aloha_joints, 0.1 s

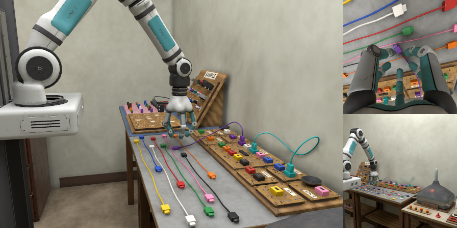R joints -13 28 115 0 37 -4, 518 108 66, -1 0 -100, 95 30 -1, 47, tips 0 -32 147, 30 -9 146, 19 25 147, -18 25 147, -30 -9 146. Torso joints 622. Base. Camera 237 -888 373, 24 95 -22, 97 -24 0
[-0.230, 0.497, 2.012, 0.000, 0.646, -0.072, 0.30, 0.000, -0.032, 0.147, 0.030, -0.009, 0.146, 0.019, 0.025, 0.147, -0.018, 0.025, 0.147, -0.030, -0.009, 0.146, 0.622, 0.000, 0.000, 0.000]

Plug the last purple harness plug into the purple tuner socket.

[-0.231, 0.532, 2.009, -0.001, 0.614, -0.045, 0.24, 0.000, -0.026, 0.145, 0.023, -0.007, 0.143, 0.014, 0.018, 0.144, -0.013, 0.019, 0.144, -0.023, -0.007, 0.143, 0.622, 0.000, 0.000, 0.000]
